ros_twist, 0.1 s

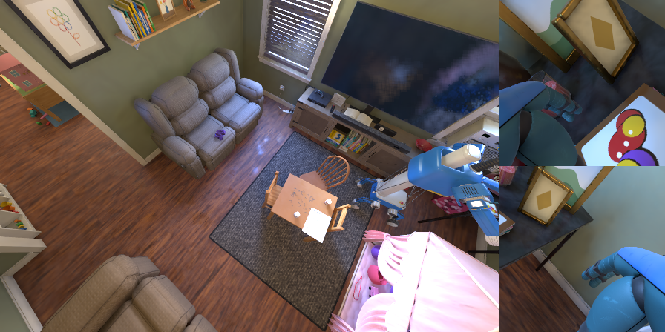R 586 -176 822, 0 0 -100, 100 0 0, 96, tips 15 -12 123, 21 106 124, 4 106 125. L 723 123 707, 0 0 -100, -99 -11 0, 96, tips 15 12 123, 21 -106 124, 4 -106 125. Base. Camera -1323 -1392 2292, -19 42 -89, 89 46 3

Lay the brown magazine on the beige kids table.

right_twist: {linear: {x: 0.000, y: 0.000, z: 0.000}, angular: {x: 0.00, y: 0.00, z: 0.00}}
right_gripper: {position: 0.096}
right_thumb: {thumb_x: 0.000, thumb_y: 0.000, thumb_z: 0.000}
right_index: {index_x: 0.000, index_y: 0.000, index_z: 0.000}
right_middle: {middle_x: 0.000, middle_y: 0.000, middle_z: 0.000}
left_twist: {linear: {x: 0.007, y: 0.000, z: -0.051}, angular: {x: 0.00, y: 0.00, z: 0.00}}
left_gripper: {position: 0.096}
left_thumb: {thumb_x: 0.000, thumb_y: 0.000, thumb_z: 0.000}
left_index: {index_x: 0.000, index_y: 0.000, index_z: 0.000}
left_middle: {middle_x: 0.000, middle_y: 0.000, middle_z: 0.000}
cmd_vel: {linear: {x: 0.000, y: 0.000}, angular: {z: 0.00}}
